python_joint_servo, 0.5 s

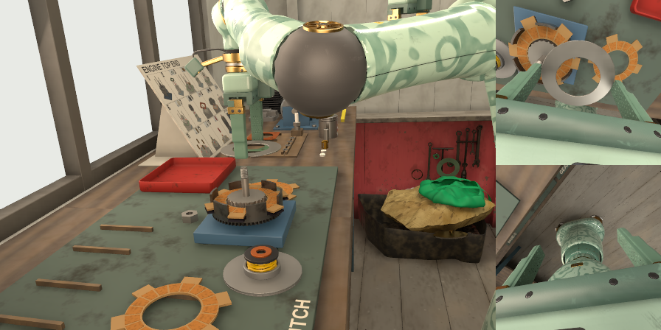R joints 144 25 -98 113 -87 103 -128, 407 -64 1023, 0 0 -100, 0 -100 0, 110. L joints 80 79 -51 114 138 -132 113, 452 415 901, 0 1 -100, 53 -85 -1, 105. Torso joints 184. Base. Camera -60 895 1081, 70 -65 -30, -69 -72 -7
right.servo_j([2.518, 0.439, -1.717, 1.979, -1.515, 1.789, -2.232])
right.gripper.move(0.110)
left.servo_j([1.389, 1.371, -0.888, 1.988, 2.413, -2.297, 1.979])
left.gripper.move(0.105)
torso.move(0.184)
base.move(0.000, 0.000, 0.000)

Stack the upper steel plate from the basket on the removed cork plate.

left.servo_j([1.373, 1.135, -0.954, 1.938, 2.260, -2.269, 2.099])
left.gripper.move(0.095)
